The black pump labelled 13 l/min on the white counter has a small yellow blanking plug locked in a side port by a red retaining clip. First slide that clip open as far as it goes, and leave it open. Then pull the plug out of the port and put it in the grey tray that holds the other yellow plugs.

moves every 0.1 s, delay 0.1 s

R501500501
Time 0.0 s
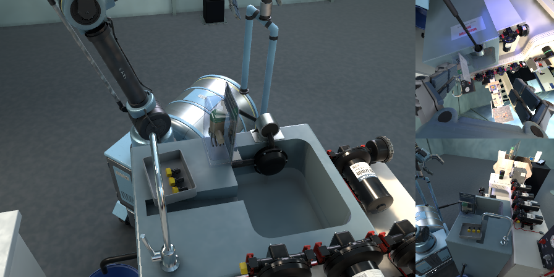C543 R539613514518564425591460487120

R501501493501503499500
R502503482503509497500
R503506467504516494500
R504509456506521492500
R502510449506524491500
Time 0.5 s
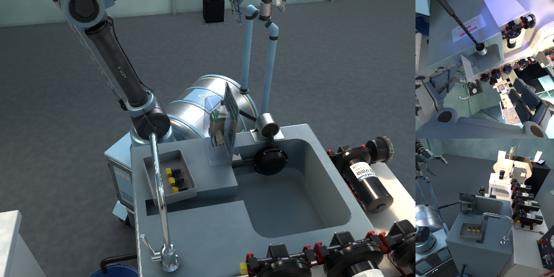C543 R540615505510567426585456472120

R502510448506525490500
R501510448506525489500
R501510448505526489500
R501509448504525488500
R501509448504525488500
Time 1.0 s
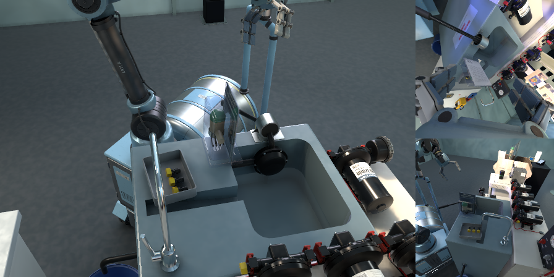C543 R541621477491575435555449433120

R499510447504525488500
R500510447503525488500
R499510446502525487500
R498510445502525487500
R497510444502524486500
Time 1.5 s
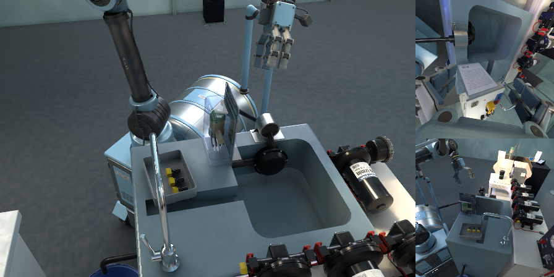C543 R541626452482582446514448416120

R496510444501524486500
R495510443501524486500
R495511441501524486500
R493511441501524486500
R492511441500524486500
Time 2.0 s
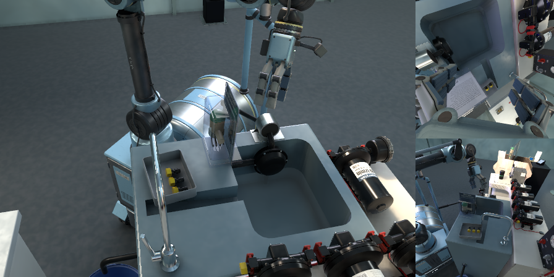C543 R539632419483590460460456419120

R492511441500524486500
R491511441499524486500
R489511441499523486500
R488510441499523485500
R488511441500523485500
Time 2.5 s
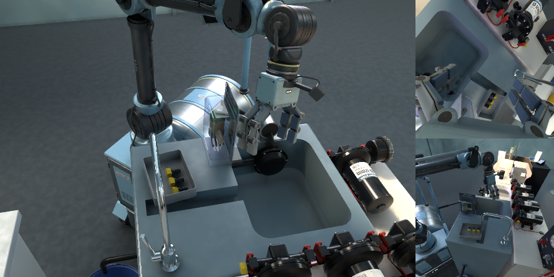C543 R534638388491594467421473444120

R487511441499523485500
R487510446499521486500
R488508453499518487500
R492506465499514490500
R495504476499509494500
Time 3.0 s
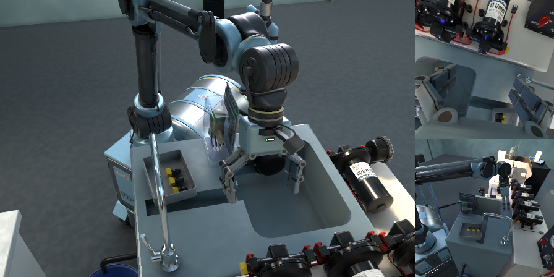C543 R529643363502595470403494475120

R498502488499505497500
hold
hold
hold
R501499501
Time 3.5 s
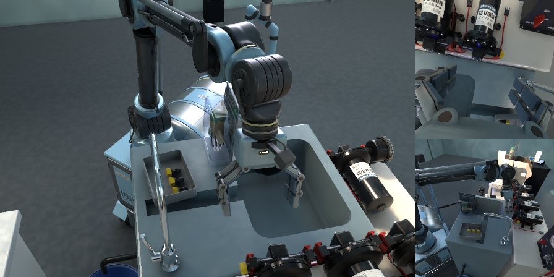C543 R527644356505595469401500484120

hold
R501498502
hold
hold
hold
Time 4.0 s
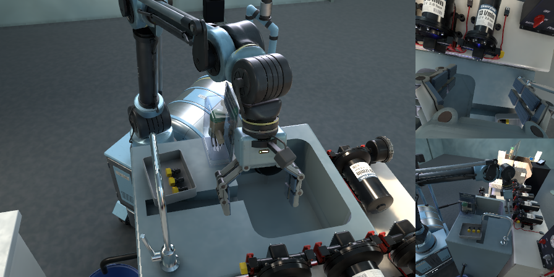C543 R527644356505595469401500484120

R500502498500500500485
R498506494500500500460
R495510489500501500460
R494512487500501500460
R493513486500501500471
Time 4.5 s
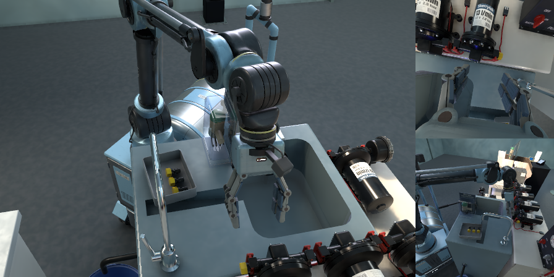C543 R526646354505595469401500484078

R493513486500501500463
R494513487
R496514489
R498514492
R500513494
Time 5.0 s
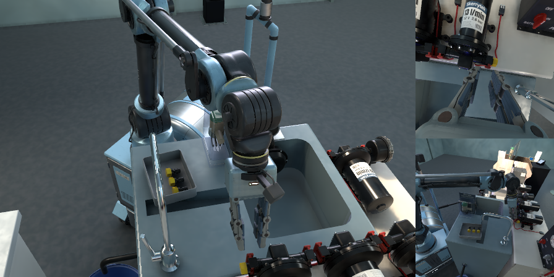C543 R522655346505595469401500485028

R501510497
R501507498
hold
hold
R501499501500500500472
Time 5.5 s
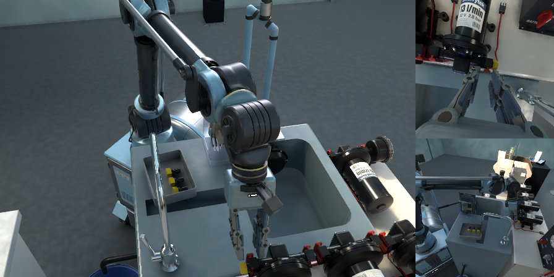C543 R522659344505595469401500485028

hold
hold
hold
hold
hold
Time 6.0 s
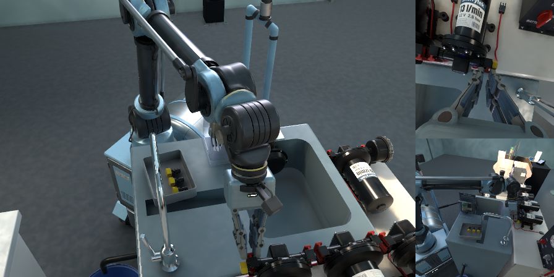C543 R522659344505595469401500485013

R501499503
R501499505
R501499508
R500499510
R500499510
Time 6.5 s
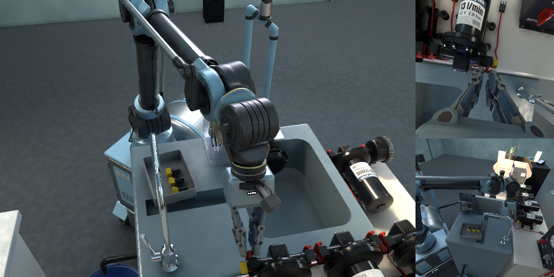C543 R522659345505595469401500485013

R500499509
R501499508
R501499506
R501499504
hold
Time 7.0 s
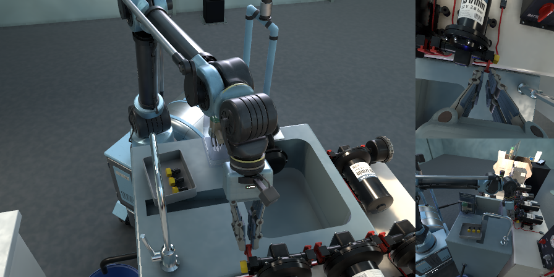C543 R522659348505595468401500486013

R500499503
hold
R500499501500500500500
hold
hold
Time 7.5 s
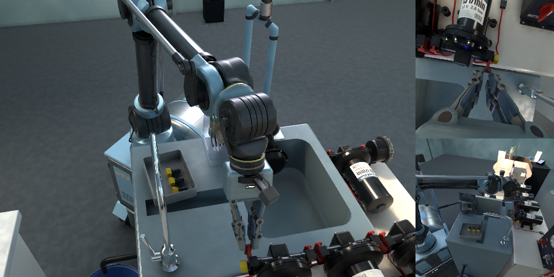C543 R522659349505595468401500486013

hold
hold
hold
hold
hold
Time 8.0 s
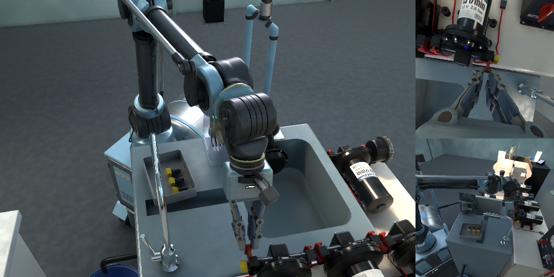C543 R522659349505595468401500486013

R500499501500500500511
hold
hold
hold
hold
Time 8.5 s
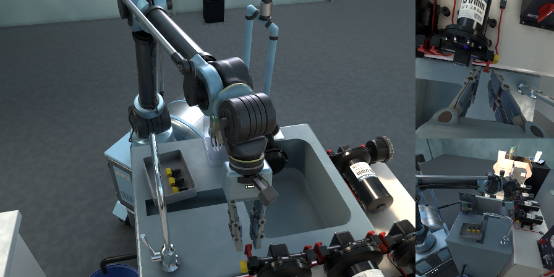C543 R521659349505595468401501486024

R501495503
R501489506501501500504
R499484506501507498500
R498483502501515495506
R496486497500523493500
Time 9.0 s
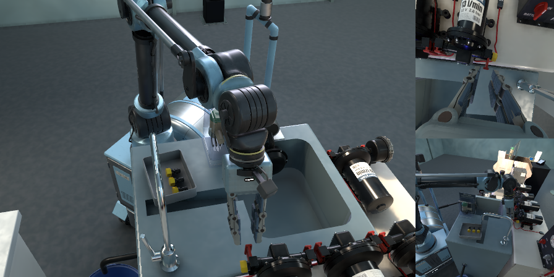C543 R521654350505595469400503492031

R496489493501528491500
R495493491501530490500
R496496492501531490505
R496498492501531490500
R496499491501531490500
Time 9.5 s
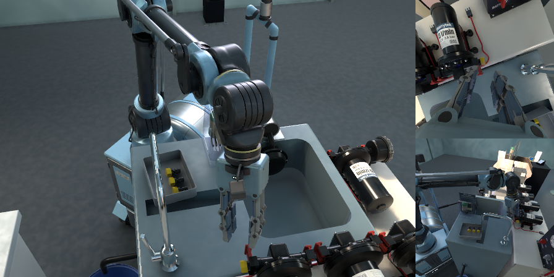C543 R519651346505595469408517536038

R496499490501531490503
R496499491501531490506
R496499491501531490500
R496499491500530490500
R497500491500528491500
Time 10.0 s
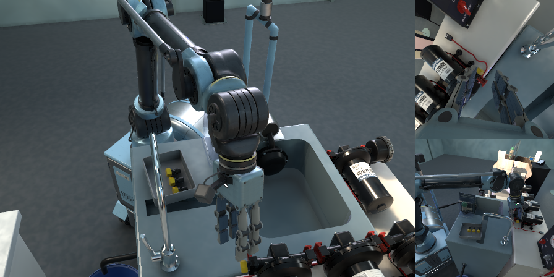C543 R516651341505595469445529579044

R497500492501525492500
R498500494501519494500
R499499497500513496503
R500499500500507498500
hold
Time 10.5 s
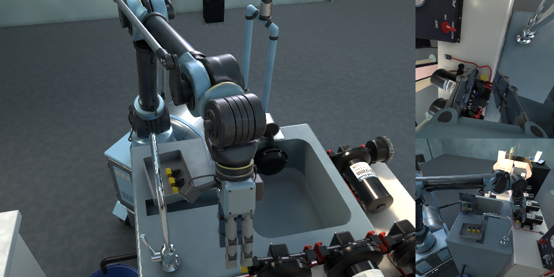C543 R515651337505595468485532594047

hold
hold
hold
R501504500500500500496
R500510498500500500493
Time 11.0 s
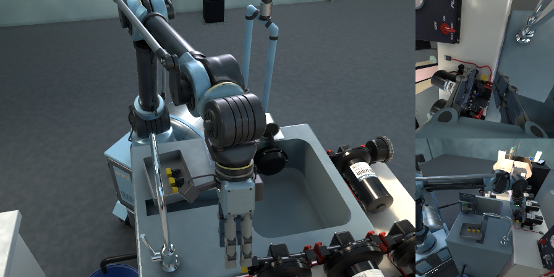C543 R515651337505595469486532594047

R500515497
R501516496
R502515496
R501513497
R501509498
